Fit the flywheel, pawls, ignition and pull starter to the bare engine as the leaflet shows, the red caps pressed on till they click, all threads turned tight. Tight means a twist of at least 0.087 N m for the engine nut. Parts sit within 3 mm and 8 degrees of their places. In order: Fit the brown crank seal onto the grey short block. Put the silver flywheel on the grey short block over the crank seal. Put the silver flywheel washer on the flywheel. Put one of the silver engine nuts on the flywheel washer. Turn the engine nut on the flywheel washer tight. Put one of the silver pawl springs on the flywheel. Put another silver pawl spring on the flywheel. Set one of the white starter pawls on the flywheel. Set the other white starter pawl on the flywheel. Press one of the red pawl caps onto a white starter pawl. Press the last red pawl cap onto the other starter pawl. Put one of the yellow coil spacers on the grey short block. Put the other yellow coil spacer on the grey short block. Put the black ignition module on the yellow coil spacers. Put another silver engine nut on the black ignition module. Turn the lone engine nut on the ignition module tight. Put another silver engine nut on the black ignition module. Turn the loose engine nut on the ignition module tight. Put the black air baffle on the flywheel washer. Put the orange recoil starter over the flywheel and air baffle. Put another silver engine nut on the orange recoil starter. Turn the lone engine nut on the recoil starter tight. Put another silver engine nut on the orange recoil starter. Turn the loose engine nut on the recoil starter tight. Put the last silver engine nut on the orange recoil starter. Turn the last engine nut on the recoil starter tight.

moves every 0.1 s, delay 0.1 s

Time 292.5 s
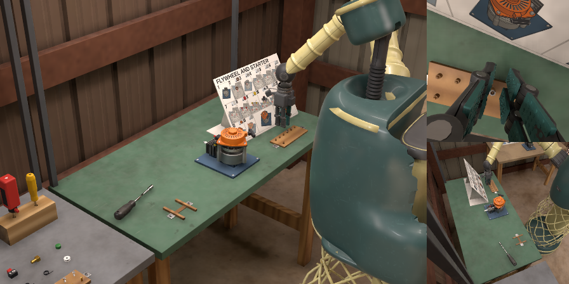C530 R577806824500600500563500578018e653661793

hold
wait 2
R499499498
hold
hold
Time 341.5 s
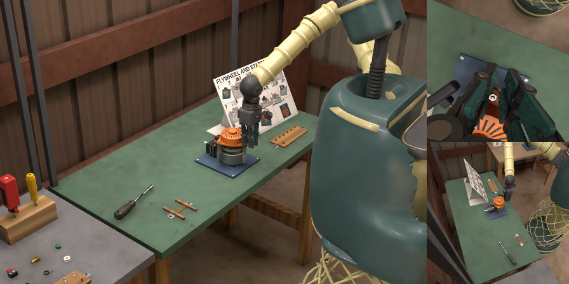C530 R536787746501600499444500417015e626665794

R500500501500494500500e502504502
hold
hold
R500500499500500500486
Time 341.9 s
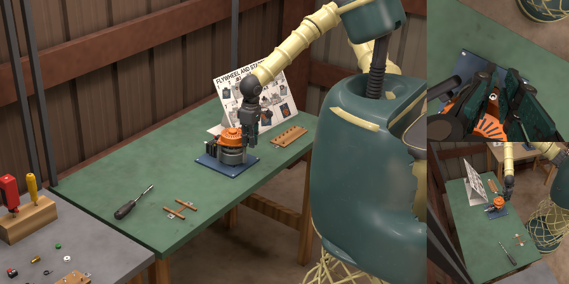C530 R536787747501600500452500412015e627666794

hold
hold
hold
hold
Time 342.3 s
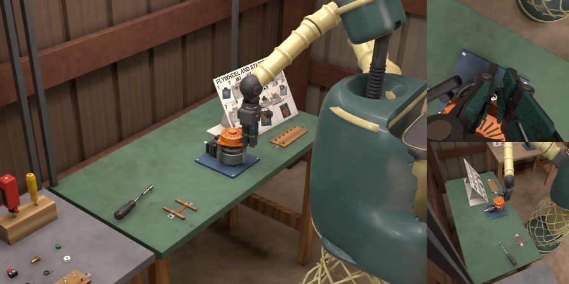C530 R536787747501600500452500413009e627666794

hold
R499500499500501500500
R499500498500507500500
R498500497500514500500
R498500497500517500500
R498500497500517500500e497499499
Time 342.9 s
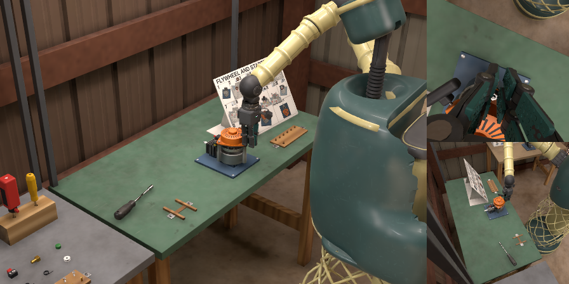C530 R536787746501600500443500418010e626665794

R498500497500518500500
R498500497500517500500
R498500498500510500500
hold
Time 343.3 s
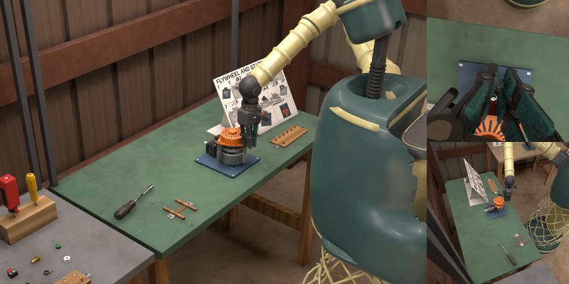C530 R535787745501600500424500435010e624664793

hold
R500500500500501500510
R500500500500501500505
hold
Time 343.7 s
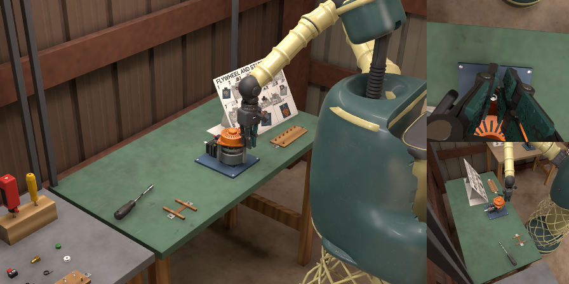C530 R535787745501600500422500438010e624663792

hold
hold
hold
R500498499
R501490498
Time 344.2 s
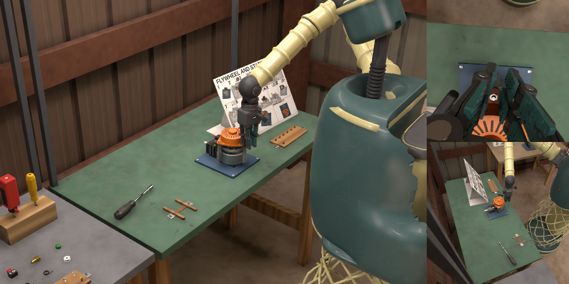C530 R535787745501600500421500438015e624663793

R504479496e513493498
R515470487e522488497
R526464478500500500525e529483495
R527459477e532480493
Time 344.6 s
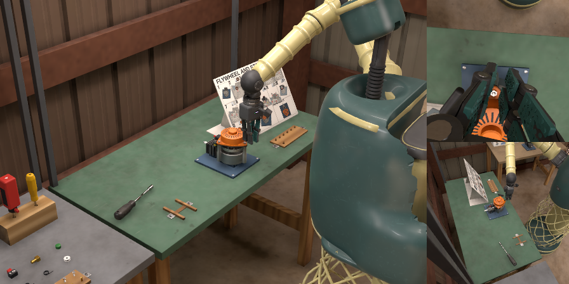C530 R538779743500600500421500438015e630660792

R522457482e530482492
R506460495e521486493
R490467507e508490495
R483479513e499495497
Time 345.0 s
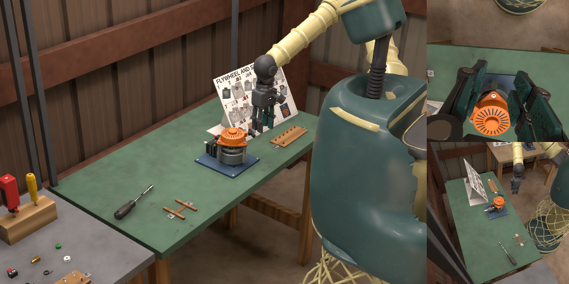C530 R546761736500600500422500438040e642652789

R485490512e495498499
R491496506
R497499501
hold
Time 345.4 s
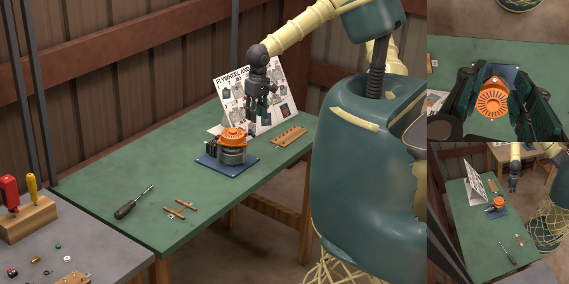C530 R541754741501600499421500438040e641651788

hold
hold
hold
hold
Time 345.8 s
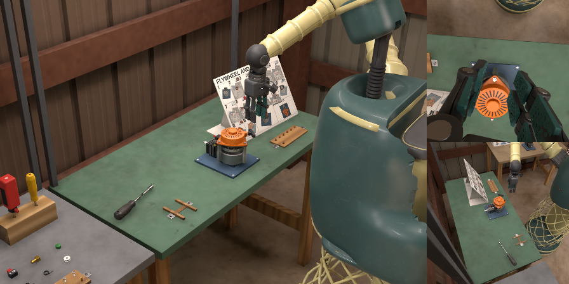C530 R541755741500600499421500438040e641651788

hold
hold
hold
hold
